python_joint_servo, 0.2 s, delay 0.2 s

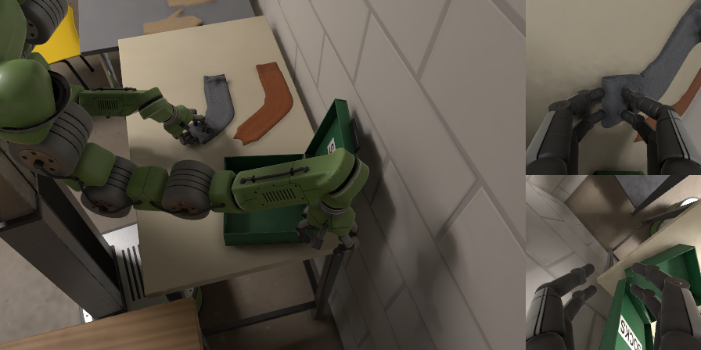R joints 29 23 63 32 75 -165 -89, 536 -451 236, 0 0 -100, -71 71 0, 52, tips 18 -34 146, 18 34 147, -18 34 146, -18 -34 146. L joints -32 -48 48 101 125 102 25, 374 131 26, 43 20 -88, 80 37 48, 23, tips 18 19 147, 18 -20 146, -18 -19 147, -18 20 147. Torso joints 722. Base. Camera 263 -800 1119, 19 52 -83, 93 -36 -1
right.servo_j([0.507, 0.393, 1.105, 0.563, 1.311, -2.876, -1.555])
right.gripper.move(0.052)
right.move_thumb(0.018, -0.034, 0.146)
right.move_index(0.018, 0.034, 0.147)
right.move_middle(-0.018, 0.034, 0.146)
right.move_ring(-0.018, -0.034, 0.146)
left.servo_j([-0.562, -0.836, 0.836, 1.754, 2.177, 1.778, 0.428])
left.gripper.move(0.023)
left.move_thumb(0.018, 0.019, 0.147)
left.move_index(0.018, -0.020, 0.146)
left.move_middle(-0.018, -0.019, 0.147)
left.move_ring(-0.018, 0.020, 0.147)
torso.move(0.722)
base.move(0.000, 0.000, 0.000)

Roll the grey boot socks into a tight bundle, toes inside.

right.move_ring(-0.018, -0.034, 0.147)
left.servo_j([-0.605, -0.839, 0.797, 1.767, 2.133, 1.710, 0.518])
left.gripper.move(0.008)
left.move_thumb(0.018, 0.011, 0.147)
left.move_index(0.018, -0.012, 0.146)
left.move_middle(-0.018, -0.012, 0.147)
left.move_ring(-0.018, 0.011, 0.147)
